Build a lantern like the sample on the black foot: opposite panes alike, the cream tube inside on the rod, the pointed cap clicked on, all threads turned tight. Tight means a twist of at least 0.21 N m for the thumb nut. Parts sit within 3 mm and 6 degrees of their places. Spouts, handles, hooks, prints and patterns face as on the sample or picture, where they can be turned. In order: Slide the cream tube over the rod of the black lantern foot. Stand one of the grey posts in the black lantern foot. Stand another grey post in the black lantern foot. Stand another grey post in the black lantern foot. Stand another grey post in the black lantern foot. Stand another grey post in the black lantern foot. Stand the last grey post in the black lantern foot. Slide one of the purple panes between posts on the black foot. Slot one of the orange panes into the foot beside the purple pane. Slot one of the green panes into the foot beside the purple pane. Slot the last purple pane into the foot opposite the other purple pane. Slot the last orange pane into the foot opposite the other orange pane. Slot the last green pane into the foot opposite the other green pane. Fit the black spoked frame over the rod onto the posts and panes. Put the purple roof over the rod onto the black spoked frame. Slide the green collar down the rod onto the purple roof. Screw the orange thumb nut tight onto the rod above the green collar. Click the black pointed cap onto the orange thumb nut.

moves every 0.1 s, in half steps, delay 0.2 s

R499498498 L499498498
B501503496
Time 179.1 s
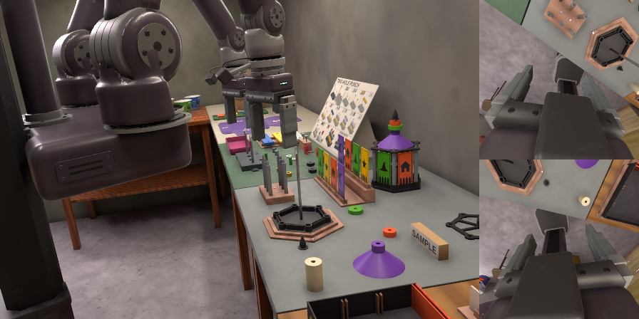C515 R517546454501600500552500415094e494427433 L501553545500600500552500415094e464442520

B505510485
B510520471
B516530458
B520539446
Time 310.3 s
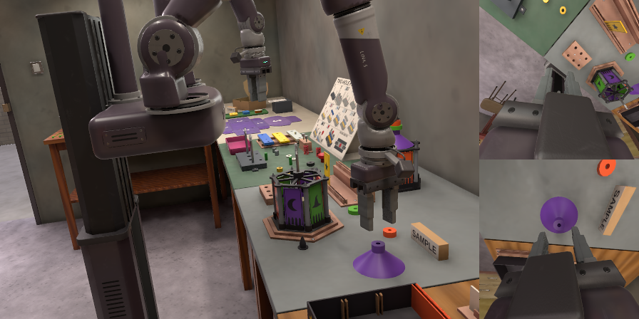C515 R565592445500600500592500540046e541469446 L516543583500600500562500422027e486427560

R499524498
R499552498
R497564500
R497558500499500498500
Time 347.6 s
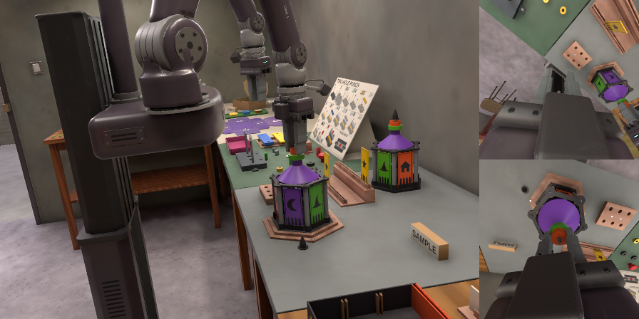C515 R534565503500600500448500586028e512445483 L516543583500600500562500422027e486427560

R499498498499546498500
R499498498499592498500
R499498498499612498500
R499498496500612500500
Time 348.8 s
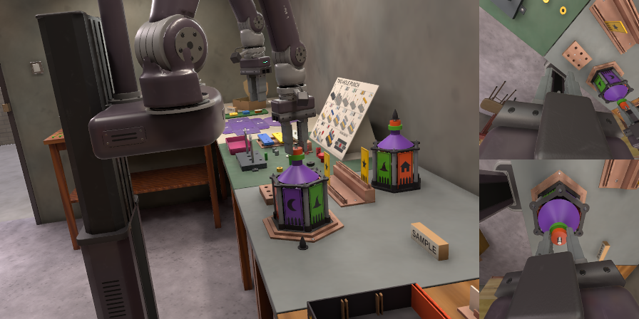C515 R534565503501600500599499511028e512445483 L516543583500600500562500422027e486427560

R498498497500612500500
R498498497500612500500
R498498497500614500500
R498498497500614500500
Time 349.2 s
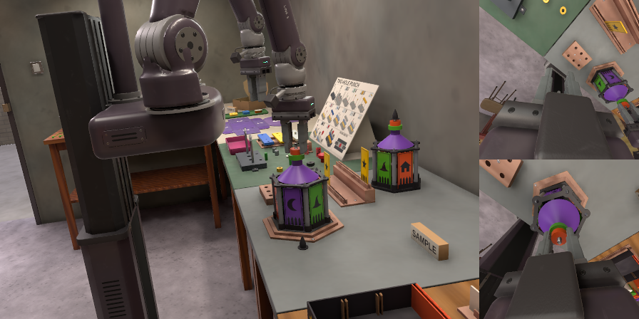C515 R534565503500600500575500434028e512445483 L516543583500600500562500422027e486427560

R498498497500612500500
R498498497500612500500
R498498497500612500500
R496498498500612500500
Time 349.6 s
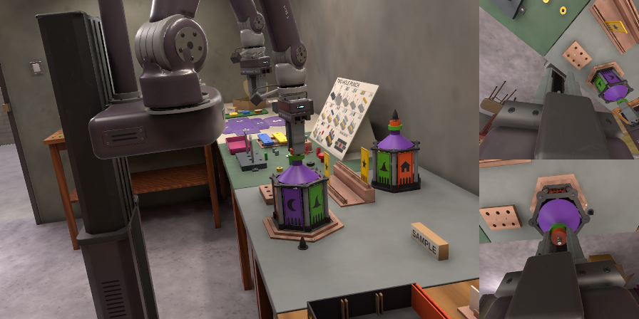C515 R534566503500600500502500400028e512445483 L516543583500600500562500422027e486427560

R496498498500614500500
R499498498500614500500
R499498498500612500500
R499498498500612500500
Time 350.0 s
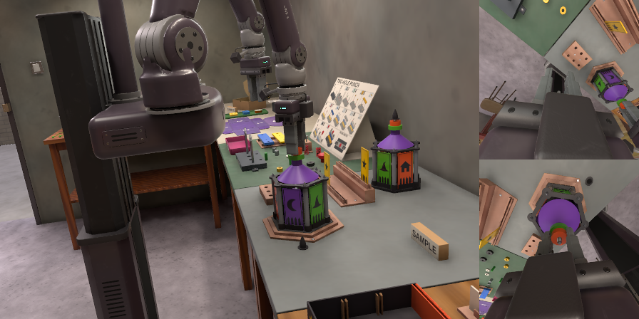C515 R534566503500600500427500432028e512445483 L516543583500600500562500422027e486427560

R498498497500612500500
R498498497500614500500
R499498498498612501500
R497498500498604501500
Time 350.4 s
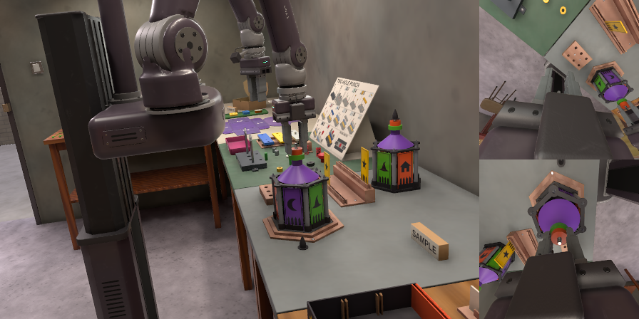C515 R534566503500600501400500509028e512445483 L516543583500600500562500422027e486427560

R497498500500566500500
R498498497500526500500
hold
hold
